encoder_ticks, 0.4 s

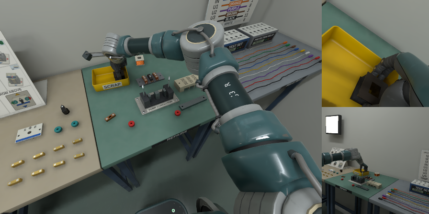R joints 98 13 -113 62 -106 52 -119, 735 -4 33, 0 0 -100, 100 -1 0, 46, tips 14 15 125, 24 76 126, 6 76 126, -10 41 56, -22 41 51. Torso joints 648. Base. Camera 127 -26 483, 59 -20 -79, -32 -95 0
3160,2194,762,2752,838,2644,695,46,14,15,125,24,76,126,6,76,126,-10,41,56,-22,41,51,648,0,0,2048

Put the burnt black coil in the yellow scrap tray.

3207,2201,788,2757,877,2688,658,58,15,10,125,24,82,126,6,82,126,-10,40,60,-21,39,55,648,0,0,2048
